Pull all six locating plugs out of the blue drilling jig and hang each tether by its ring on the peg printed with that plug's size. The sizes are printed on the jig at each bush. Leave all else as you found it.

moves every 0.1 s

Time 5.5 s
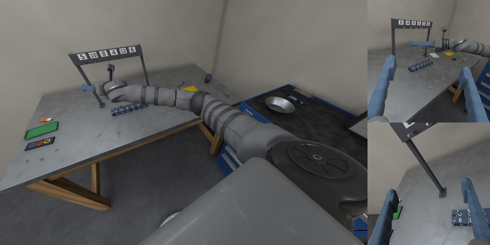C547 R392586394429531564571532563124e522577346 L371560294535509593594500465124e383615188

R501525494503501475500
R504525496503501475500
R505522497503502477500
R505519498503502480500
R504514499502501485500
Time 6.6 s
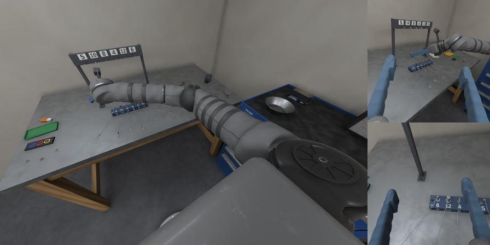C547 R387597394446551567578500563124e506569347 L366560294534509594594500466124e379615189

R495526515502511501460
R493534520503515502500
R491540524504517502500
R492542524504518502460
R494541521504515502460
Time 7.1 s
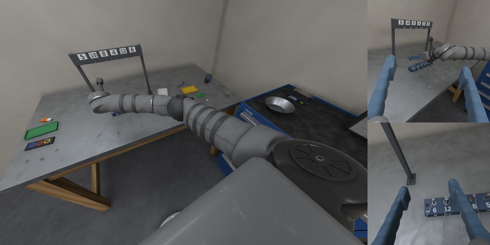C547 R391611401460548578589500545068e499575335 L371560294535509593594500465124e383615188

R495538516503512502460
R498534509502508501473
R499529505
R500524502
R500521501
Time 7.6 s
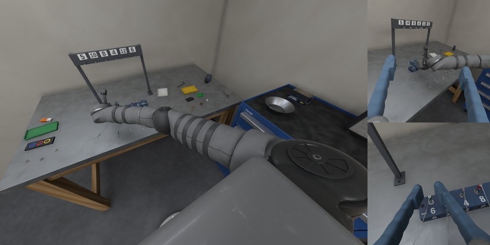C547 R390625406469546583594500535022e487578323 L371560294535509593594500465124e383615188

R500513500
hold
hold
hold
hold
R500500500500500500477
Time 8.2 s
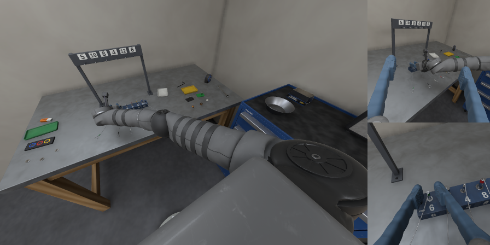C547 R383628406468546583593500536022e480580324 L366560294534509594594500466124e379615189

hold
hold
hold
hold
R501500500
R500497500
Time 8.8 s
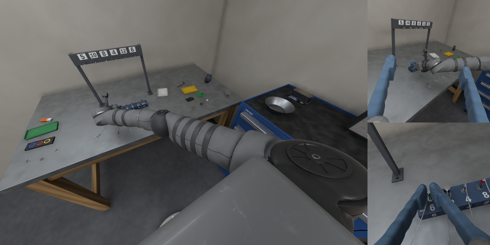C547 R390628405469546583594500535004e486580322 L371560294535509593593500465124e383615188

R500491500499500499500
R500482499499499499500
R500472497498497499500
R499467489497494499500
R498463474497489499500
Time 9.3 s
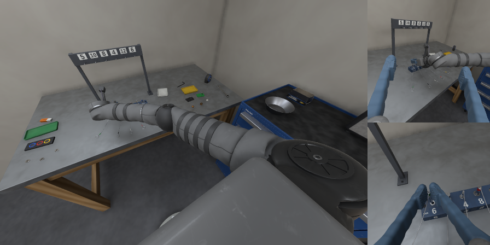C547 R389619403466548581592500539004e490577327 L371560294535509593593500464124e383615188

R497462460498484499500
R496461450498481499500e538494532
R495461445498480499500
R494462443498479499500
R492463442499481499500
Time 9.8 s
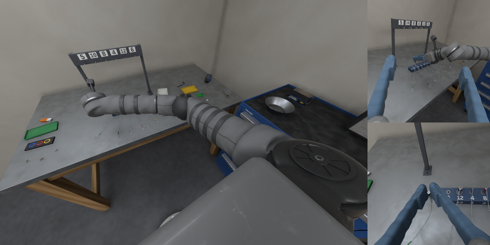C547 R387603382446550568579500562004e505575339 L371560294535509593593500464124e383615188

R490465441499482499500
R487467440499485499500
R485468440499487499500
R485469444499489499500
R487467452500491499500
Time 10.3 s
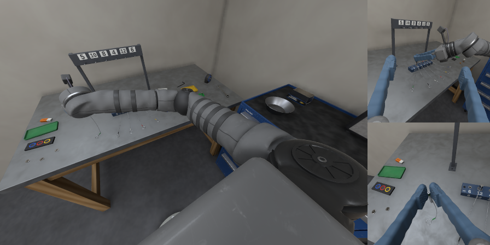C547 R382589358435551556565500576004e505570341 L371560294535509593593500464124e383615188

R491465466500494500500
R495464480500496500500
R500465495500499501500
R504467505501500501500
R508471513501502501500
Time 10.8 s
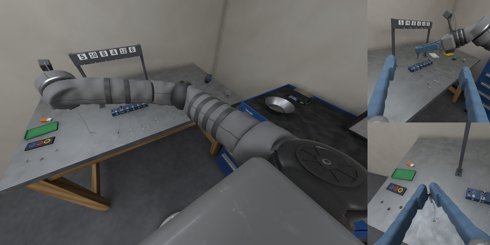C547 R375575353432551553561500579004e497563343 L366560294534509594594500466124e379615189

R512475521502503501500
R516475528502504502500
R519474533503505503500
R522471539503505503500
R525468544504506503500
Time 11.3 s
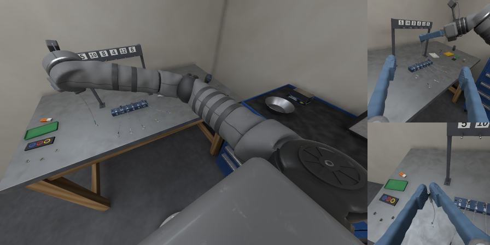C547 R388563365434546559566499575004e508558344 L371560294535509593593500465124e383615188

R527464548504507503500
R528463549504507503500
R529463550504508504500
R530462551505508504500
R530463551505508504500
